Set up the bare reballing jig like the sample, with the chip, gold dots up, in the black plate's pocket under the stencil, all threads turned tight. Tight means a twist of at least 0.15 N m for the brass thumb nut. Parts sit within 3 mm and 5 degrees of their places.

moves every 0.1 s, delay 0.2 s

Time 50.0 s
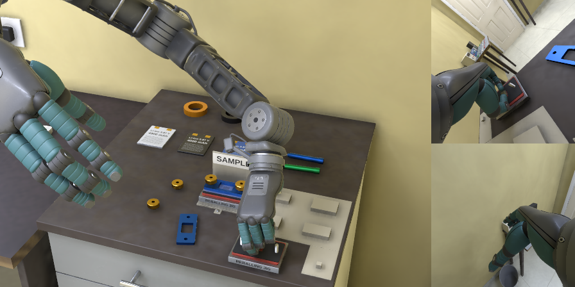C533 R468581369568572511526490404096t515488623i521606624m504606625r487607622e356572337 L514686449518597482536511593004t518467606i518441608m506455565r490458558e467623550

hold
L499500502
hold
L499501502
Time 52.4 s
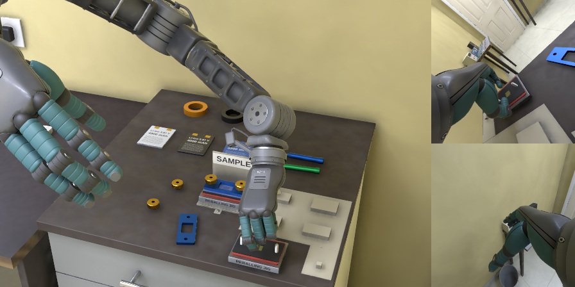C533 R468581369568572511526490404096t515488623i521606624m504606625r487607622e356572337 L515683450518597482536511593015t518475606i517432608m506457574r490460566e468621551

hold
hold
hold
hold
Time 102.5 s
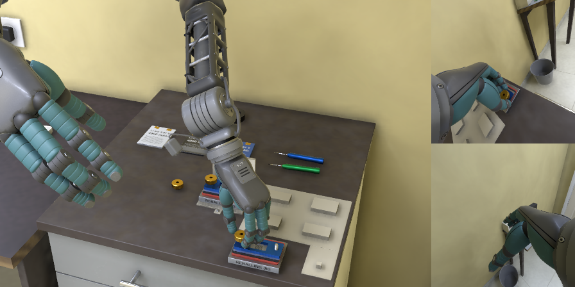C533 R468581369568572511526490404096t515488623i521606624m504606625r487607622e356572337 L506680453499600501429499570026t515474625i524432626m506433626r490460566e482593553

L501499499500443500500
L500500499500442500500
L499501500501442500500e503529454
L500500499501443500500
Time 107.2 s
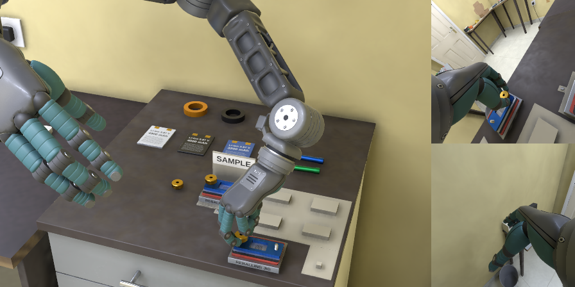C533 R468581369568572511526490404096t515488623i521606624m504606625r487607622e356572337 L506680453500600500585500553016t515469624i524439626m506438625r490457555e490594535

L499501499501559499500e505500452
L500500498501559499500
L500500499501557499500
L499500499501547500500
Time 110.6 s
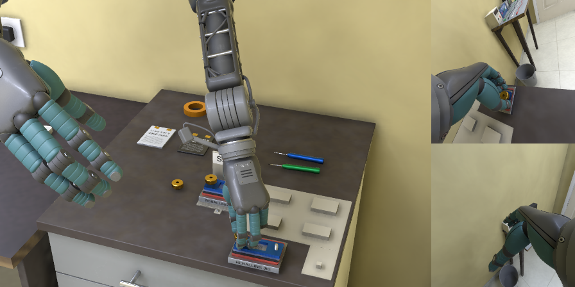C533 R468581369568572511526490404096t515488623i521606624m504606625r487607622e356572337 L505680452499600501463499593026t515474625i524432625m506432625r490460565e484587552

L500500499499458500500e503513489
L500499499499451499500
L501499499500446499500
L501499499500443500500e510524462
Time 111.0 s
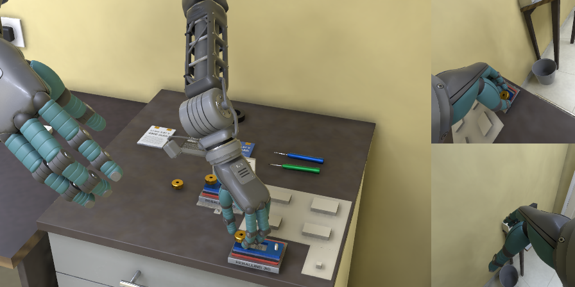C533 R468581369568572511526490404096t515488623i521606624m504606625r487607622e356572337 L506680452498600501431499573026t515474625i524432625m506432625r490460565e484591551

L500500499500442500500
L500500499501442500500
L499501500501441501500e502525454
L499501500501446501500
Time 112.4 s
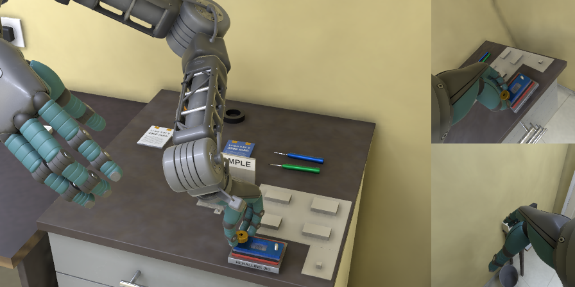C533 R468581369568572511526490404096t515488623i521606624m504606625r487607622e356572337 L506680452500600500438500422026t515474625i524432625m506432625r490460566e487611520

L501500500500501500500t500499500i500505500
L500500500500502500500i500506500m500500499
L500500500500504500500t501494498i499502499m500503499
L500500499500513500500t502487496i499503498m500505498r500499498
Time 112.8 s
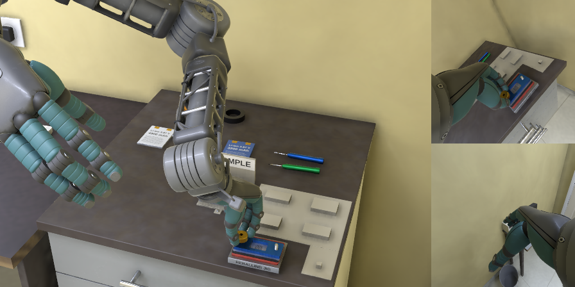C533 R468581369568572511526490404096t515488623i521606624m504606625r487607622e356572337 L506680452500600500437500422019t514470625i524437626m506436626r490460566e487611520

L500500499500524500500t502486496i499503498r500500497e504488514
L500500500500539500500t501488497i499505498
L501500500500551500500t500490497m500506498r500500497
L500500500499557500500t500489497r500500497
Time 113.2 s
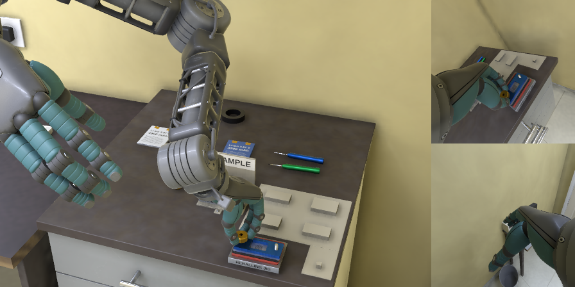C533 R468581369568572511526490404096t515488623i521606624m504606625r487607622e356572337 L506680452500600500424500434016t515468624i524437625m506437625r490459564e487609523

L500500500499558500500t500487497i499505499m500506498e496473544
L500500500499558500500t500485496i499506499m500506498r500499497
L500500500500557500500t500484495i499506498
L500500500500553501500r500499497
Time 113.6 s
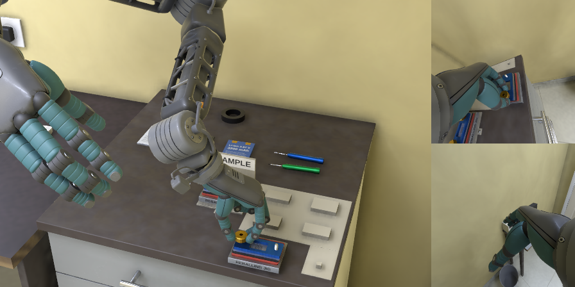C533 R468581369568572511526490404096t515488623i521606624m504606625r487607622e356572337 L506680452499600500400499504016t515469624i523438625m506438625r490460560e487599539

L500501500500549501500e495479519
L501500499499542501500m500507497r500499498
L501500499499533500500
L500501499499527500500
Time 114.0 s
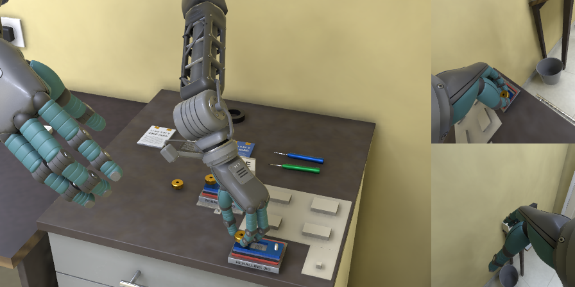C533 R468581369568572511526490404096t515488623i521606624m504606625r487607622e356572337 L506680452499600501430498572016t515468624i523438625m506437625r490459557e484590551

L500500499499525501500
L500500499500525501500
L501500499500524500500
L501500499500524500500
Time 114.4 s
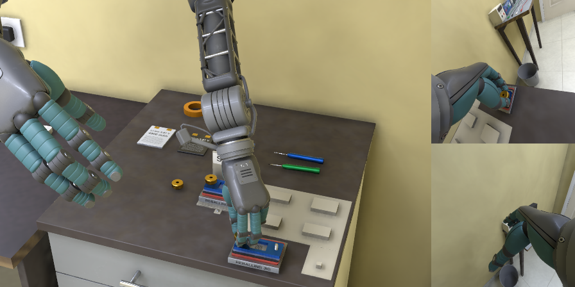C533 R468581369568572511526490404096t515488623i521606624m504606625r487607622e356572337 L506680453499600500462499592016t515469624i523438625m506438625r490458556e485586552

L501500499500523500500
L501500499500523500500
L500500499500524500500
L500501499500532500500t498485495m500506498r500499499e502516490
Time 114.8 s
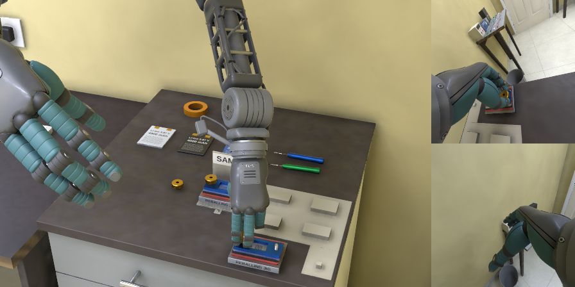C533 R468581369568572511526490404096t515488623i521606624m504606625r487607622e356572337 L506680453499600501498499600016t516469624i524438625m506438625r490458556e486584549

L500500498500541500500
L500500498500549501500
L500500498500554501500
L500500498500558501500e512512452
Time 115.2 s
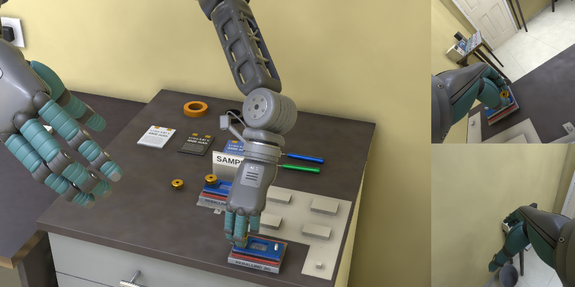C533 R468581369568572511526490404096t515488623i521606624m504606625r487607622e356572337 L506680453500600501541499591016t516469624i524438625m506438625r490457555e488590545

L499500498500559500500
L499500498500559500500e508506449
L499500499501559500500
L499500499501559500500e503500455
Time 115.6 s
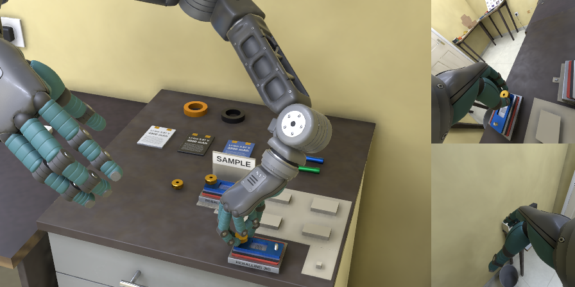C533 R468581369568572511526490404096t515488623i521606624m504606625r487607622e356572337 L506680452500600500593500536016t516468624i524438625m506438625r490457555e492594527

L499500499501559500500
L499500499501554500500t497485495e501494468
L499500499501543500500
L499500499501529499500
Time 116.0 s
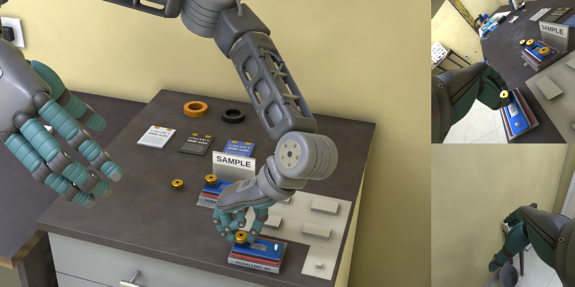C533 R468581369568572511525490404096t515488623i521606624m504606625r487607622e356572337 L506680452500600499590500457016t515468624i524438625m506438625r490457555e493595510

L498500500501514499500
hold
L499500500501501500500
hold
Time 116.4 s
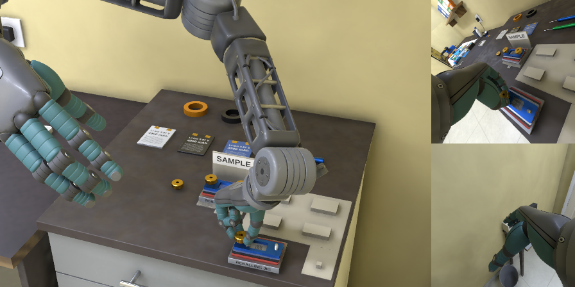C533 R468581369568572511526490404096t515488623i521606624m504606625r487607622e356572337 L507680452500600499563500423016t514468624i524438625m506437625r490457555e493593505

hold
L498500500501499500500t499492498i500504499m500504498
L498500500501497500500t500499500i500501500m500501500
L499500500500488500500t500502500i500498500m500498500
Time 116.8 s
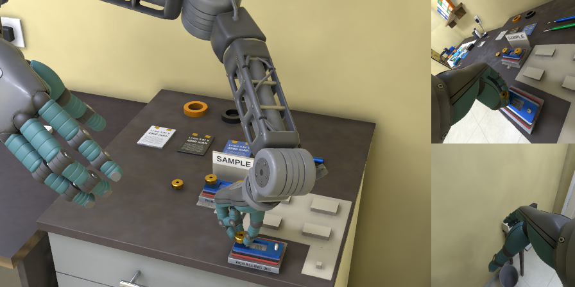C533 R468581369568572511526490404096t515488623i521606624m504606625r487607622e356572337 L507680452500600500563500422016t514468624i524438625m506437625r490457555e493593504

L499500500500476500500t500503500i500496500m500496500
L499500501500460500500t500503500i500496500m500496500
L500500501500449500500e500503527
L501500502501443500500i499500500
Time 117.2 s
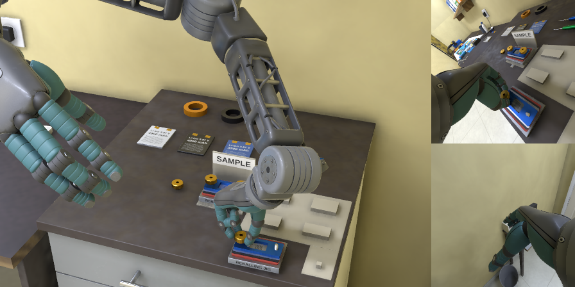C533 R468581369568572511526490404096t515488623i521606624m504606625r487607622e356572337 L506680452500600500575500434021t514471625i524436625m506435625r490457555e493594506

L501500501500442500500t500501500r500501502
L500501500500442500500i499500500r500502506e495497547
L499500500500442500500t501501500i500499500r500502507
L500500500500442500500r500502507
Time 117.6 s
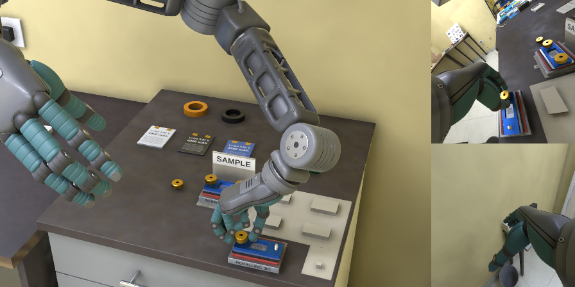C533 R468581369568572511526490404096t515488623i521606624m504606625r487607622e356572337 L506680452500600501600500503025t514473625i523434625m506432626r490457556e493596519

L500500501500442500500r500501505e488489549
L499500501499447500500
L500500501499453500500r500500502e490483533
L500500500499459500500
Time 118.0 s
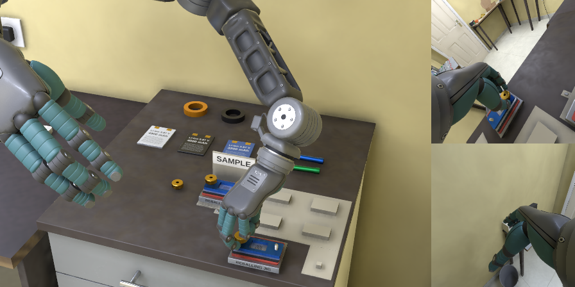C533 R468581369568572511526490404096t515488623i521606624m504606625r487607622e356572337 L506680452499600502566499575026t515474625i523433625m506432626r490460564e489593538

L500499499500467499500
L498500499500474500500
L499499500500477500500
L500500500500477500500e499491505
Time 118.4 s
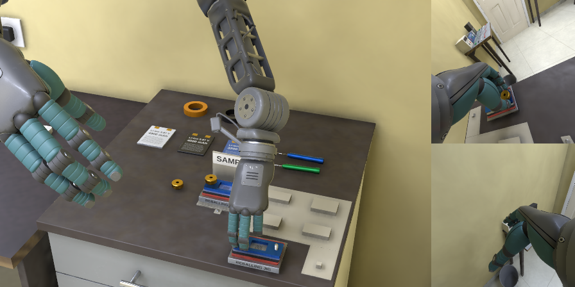C533 R468581369568572511526490404096t515488623i521606624m504606625r487607622e356572337 L506680452499600501513499599026t515474625i523433625m506432626r490460566e486587548

L500500500500477500500
L500500499500476500500
L499501500500475500500
L500500500499475500500
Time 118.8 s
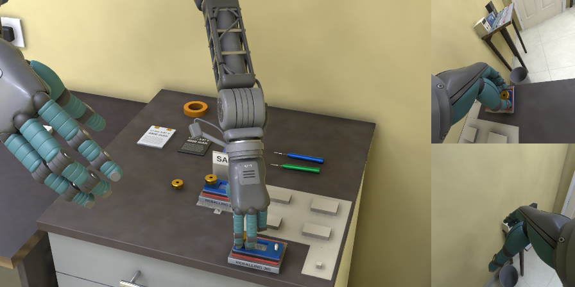C533 R468581369568572511526490404096t515488623i521606624m504606625r487607622e356572337 L506680452499600501485499599026t515474625i523433625m506432626r490460566e486584550

L501500500500475500500
L501500500500469500500
L500499499500460500500
L500499498500453499500e506515483
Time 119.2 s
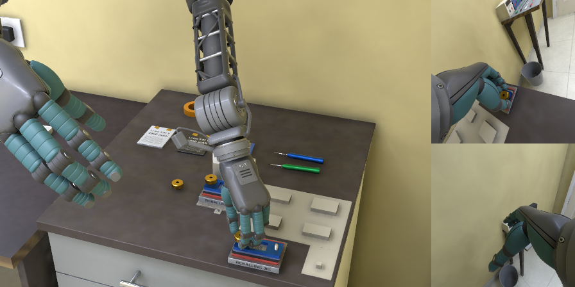C533 R468581369568572511526490404096t515488623i521606624m504606625r487607622e356572337 L506680452498600500449499586026t515474625i523433625m506432626r490460566e484588552

L500499498500447499500
L501500499500443500500
L500501500500442500500e509524458
L500501500501442500500
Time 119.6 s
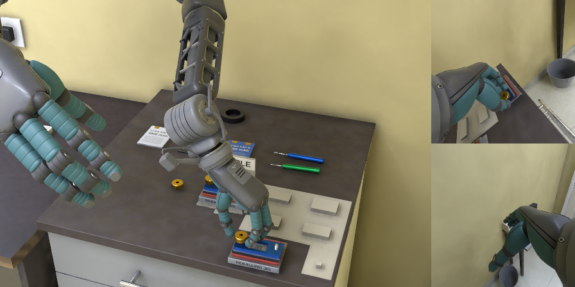C533 R468581369568572511526490404096t515488623i521606624m504606625r487607622e356572337 L506680452499600500412499548026t515474625i523433625m506432626r490460566e486594545

L500499499501442500500
L499500500501445501500e500522458
L499501501501455501500
L500501501501468500500
